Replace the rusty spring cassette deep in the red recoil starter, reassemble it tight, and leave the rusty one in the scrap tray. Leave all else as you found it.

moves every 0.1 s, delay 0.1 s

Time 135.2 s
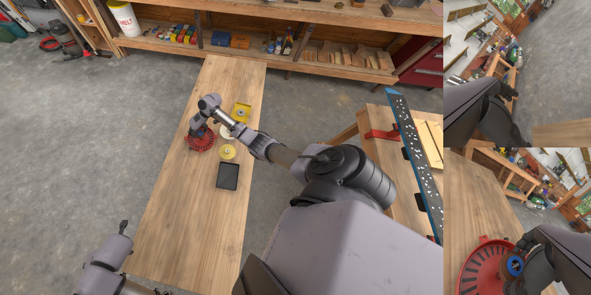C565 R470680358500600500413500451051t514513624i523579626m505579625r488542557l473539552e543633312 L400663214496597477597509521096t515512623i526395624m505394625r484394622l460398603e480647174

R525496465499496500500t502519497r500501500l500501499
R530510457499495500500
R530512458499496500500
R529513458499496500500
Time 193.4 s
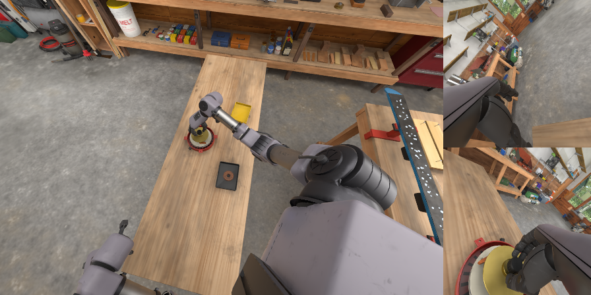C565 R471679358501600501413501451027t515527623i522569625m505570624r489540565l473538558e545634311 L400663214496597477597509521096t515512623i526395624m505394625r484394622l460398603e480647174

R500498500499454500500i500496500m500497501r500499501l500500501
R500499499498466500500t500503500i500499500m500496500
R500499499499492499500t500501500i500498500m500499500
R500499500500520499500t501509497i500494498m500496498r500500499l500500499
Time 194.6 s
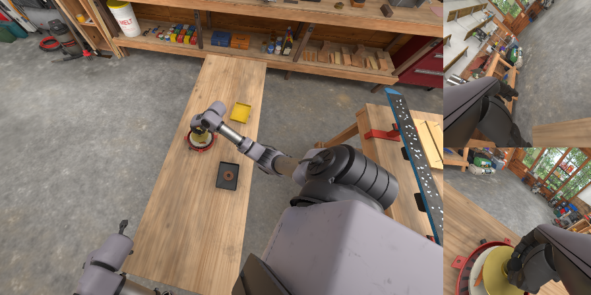C565 R470679358501600499405501533019t514531624i522565625m505565625r489540560l473538554e552641300 L400663214496597477597509521096t515512623i526395624m505394625r484394622l460398603e480647174

R499500500501557500500r500501498l500501498
R499500501501557500500
R499500501501558500500
R499500501501557499500m500491496r500501499l500501499
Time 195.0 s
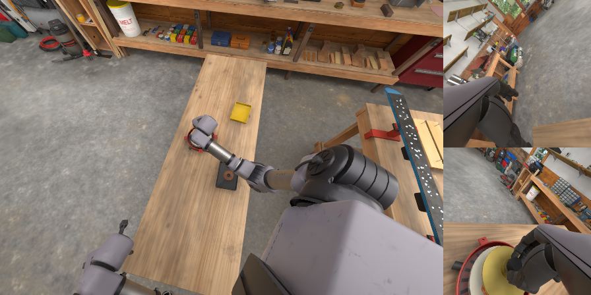C565 R470679358499600499460501592019t515530624i522565625m505564624r488541557l473539552e541645283 L400663214496597477597509521096t515512623i526395624m505394625r484394622l460398603e480647174

R499500501501557499500
R499500501501557499500
R499500502500557499500
R500500502500556499500t503517495i499491498m500494498r500501499
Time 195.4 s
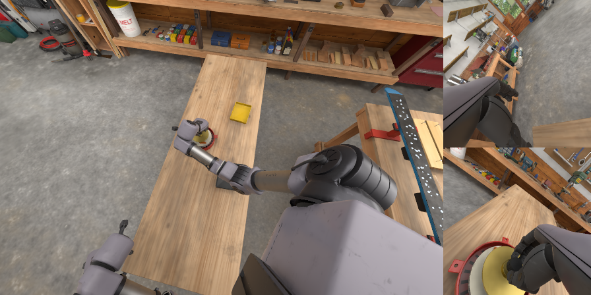C565 R470679358499600499540501592019t515530624i522565625m505564624r488542556l472540552e524640280 L400663214496597477597509521096t515512623i526395624m505394625r484394622l460398603e480647174

R500499501500549499500t501506498i500497499m500498499r500501500
R500499501500534499500t501500500i500501500m500501500r500499500
R501500501500507499500t501500500i500501500r500499501
R501500500500480499500t501500500i500501500
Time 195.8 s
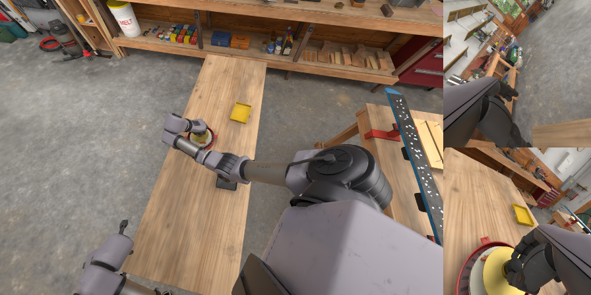C565 R470679359499600500584501554022t514528624i522566625m505566625r488542556l472540551e509629290 L400663214496597477597509521096t515512623i526395624m505394625r484394622l460398603e480647174

R501500499500460499500t501500500i500501500m500501500
R501500500500449500500t500498500i500503500m500503500
R501500500500445500500t499494500i501506500m500507500r500499502l500499502
R501500500501444500500t499493499r500499505l500499504
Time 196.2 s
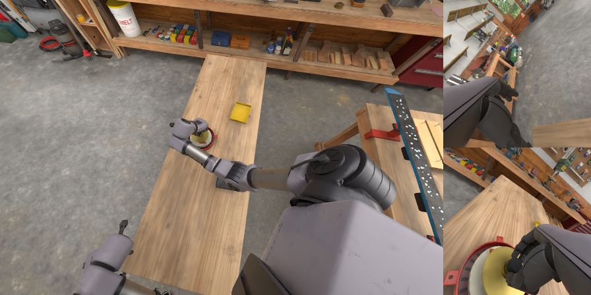C565 R470679358500600499539501592027t515526624i522568625m505568625r488542557l472540552e519637283 L400663214496597477597509521096t515512623i526395624m505394625r484394622l460398603e480647174

R500500500501443501500t500495500i500503500m500503501r500499505l501498505
R500500500500444501500t500499500r500499506l500499505
R500499500500443501500r500499505l500499504
R500499500500444501500
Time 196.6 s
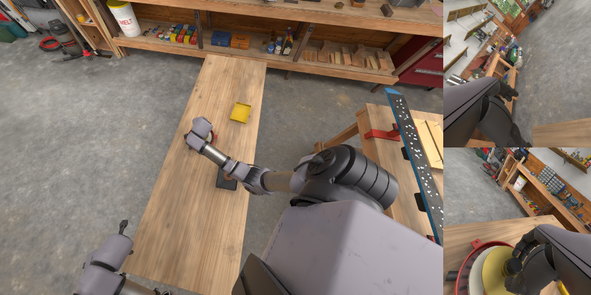C565 R470679358501600500459501591036t515521624i523572625m505572625r489540563l473538557e536644280 L400663214496597477597509521096t515512623i526395624m505394625r484394622l460398603e480647174

R500499500499444501500
R501499500499443501500
R500499501499442501500
R500499501498443501500t500501500i500499500m500498500
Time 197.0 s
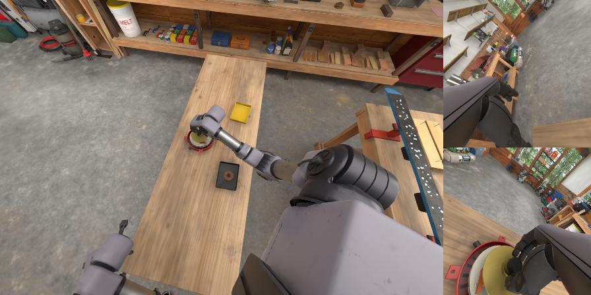C565 R470679358501600501405501532036t515521624i523572625m505572626r489540566l473538559e550643294 L400663214496597477597509521096t515512623i526395624m505394625r484394622l460398603e480647174

R500499501498443501500t500503500m500498499
R500498501498444501500t501509498i500496499m500495498r500501498l500500499
R500498501499443500500t500502500i500498500m500497500r500501500l500500501
R499498501499445500500t500503501i500496501m500496501r500500501
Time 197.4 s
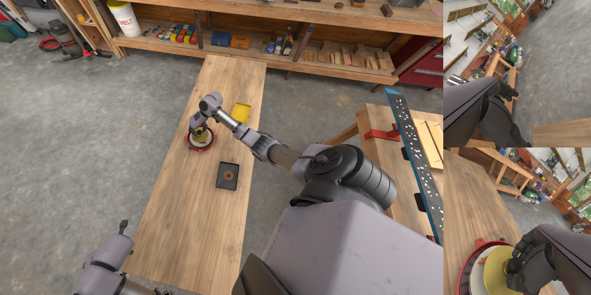C565 R471679358501600501412501452027t515527623i523570625m505568624r489540565l473538559e546634311 L400663214496597477597509521096t515512623i526395624m505394625r484394622l460398603e480647174

R499498500498452500500i500497501m500502501l500500501
R500498499498464500500t500503500i500495500
R501499499499479499500t500502499i500497499m500498499
R500499500500492499500t501510497i500494498m500492498r500500498l500500499
